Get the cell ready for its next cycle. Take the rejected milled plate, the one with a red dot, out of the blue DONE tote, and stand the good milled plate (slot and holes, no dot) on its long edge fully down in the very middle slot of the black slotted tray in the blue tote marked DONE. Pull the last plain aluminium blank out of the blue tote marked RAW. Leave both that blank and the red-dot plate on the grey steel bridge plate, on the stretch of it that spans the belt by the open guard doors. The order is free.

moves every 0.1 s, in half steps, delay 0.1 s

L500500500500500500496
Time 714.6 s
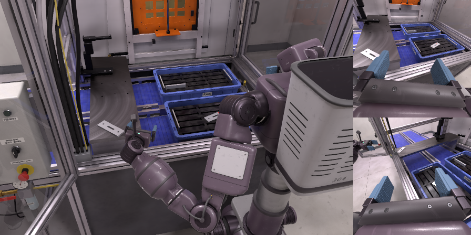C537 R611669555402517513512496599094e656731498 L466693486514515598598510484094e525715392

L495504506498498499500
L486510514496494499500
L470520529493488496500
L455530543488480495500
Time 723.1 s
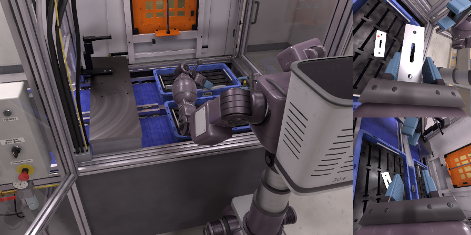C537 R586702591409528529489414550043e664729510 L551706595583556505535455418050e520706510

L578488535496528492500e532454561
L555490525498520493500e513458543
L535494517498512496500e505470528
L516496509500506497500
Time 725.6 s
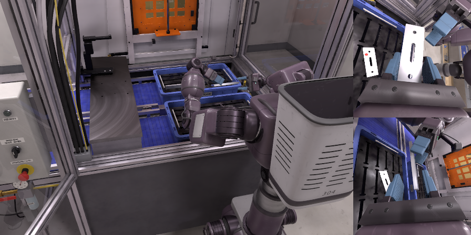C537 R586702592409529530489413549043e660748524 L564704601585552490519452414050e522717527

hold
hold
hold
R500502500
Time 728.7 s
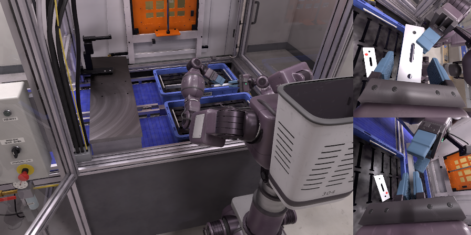C537 R575706597409528530489413548009e653746526 L564704601585552490519452414076e522717528

R506498500 L492496501
R512498502 L483490501e479488500
R525500505 L469486503e462478499
R536500510 L458488503502498501500e451474495
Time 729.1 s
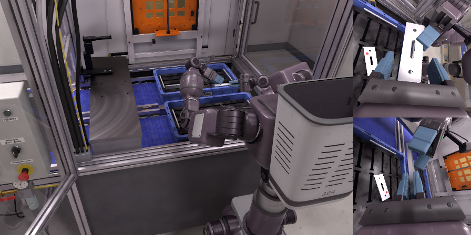C537 R579706598409528530489413548009e655747526 L560702602585552490519452414076e518715528

R546500510 L449502507506496502500e448480487
R548498509 L451524508510492503500e446492477
R542498509 L457558508516488503500e452512464
R530498507 L467584508519486506500e468532454
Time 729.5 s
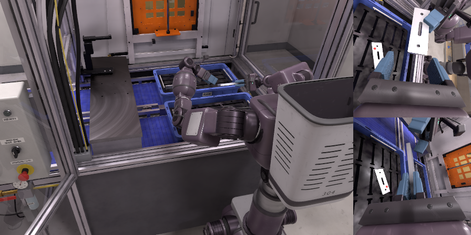C537 R587706600409528530489413547009e661747526 L551710603584555499525460412076e508714523

L481604510523484507500
R506500502 L493612515525480508500
R500500500 L506616518525480508500
L516614519525480508500
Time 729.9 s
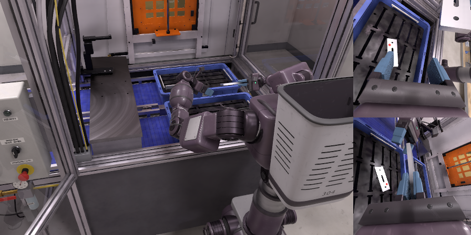C537 R589706600409528530489413548009e662747527 L549729606580557517537474411076e507724514

L526614519523482509500
L527612520523482509500
L527602520522482508500
L523588517520484507500
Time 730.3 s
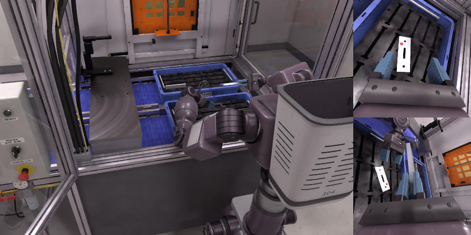C537 R589706600409528530489413548009e662747527 L554752610574557536549491413076e514734507

L518564513515488504500
L512544508510492503500
L506522505
L502508501
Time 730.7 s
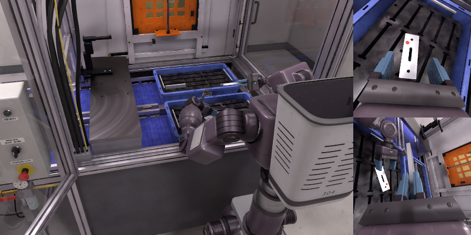C537 R589706600409528530489413548009e662747527 L557761612570556544554500416076e519738505

hold
hold
L507506504
L513512509
L527522515
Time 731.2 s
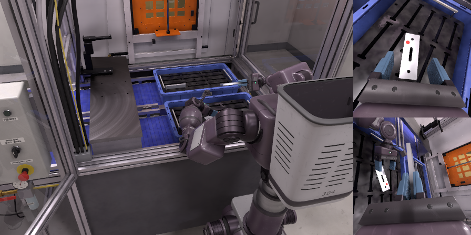C537 R589706600409528531489413548009e662747527 L558762612570556544554499416076e520738506

L534530521
L539536522
L535534524
L525532516
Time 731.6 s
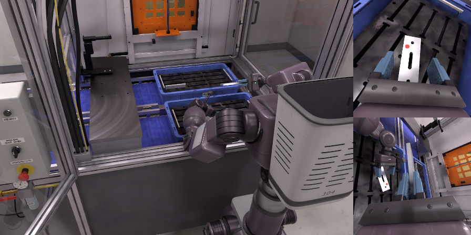C537 R589706600409528531489413548009e662747527 L564768617570556544554499416076e526737510

L518526510500498500500
L507518504
L503512503
hold
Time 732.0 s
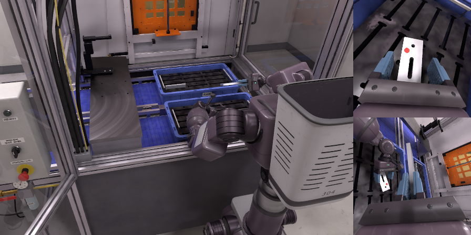C537 R589706600409528531489413548009e662747527 L567773619570556545554499416076e529736512

hold
hold
L500500500500500500460
L500500500500500500460
L500500500500500500460
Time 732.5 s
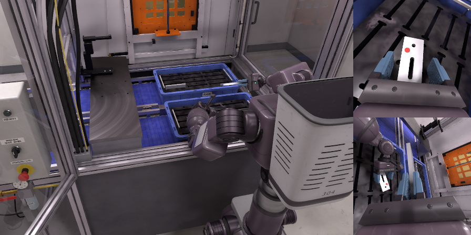C537 R589706600409528530489413548009e662747527 L567773619570556545554500416065e529736512

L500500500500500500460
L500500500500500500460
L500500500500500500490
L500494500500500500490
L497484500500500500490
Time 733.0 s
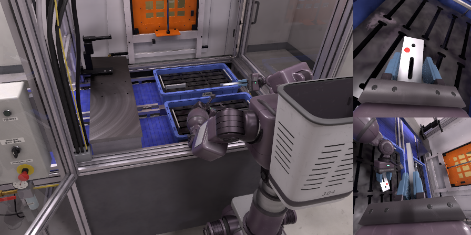C537 R589706600409528530489413548009e662747527 L567773619570556545554500416050e529736512

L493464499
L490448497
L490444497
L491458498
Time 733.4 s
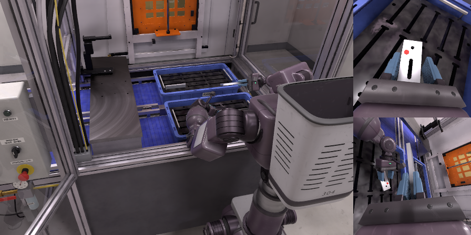C537 R589706600409528530489413548009e662747527 L566765618570556545555500416051e526736511

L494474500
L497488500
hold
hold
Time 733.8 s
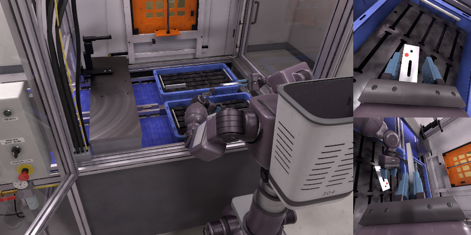C537 R589706600409528530489413548009e662747527 L565761618570556545554500416051e525736511

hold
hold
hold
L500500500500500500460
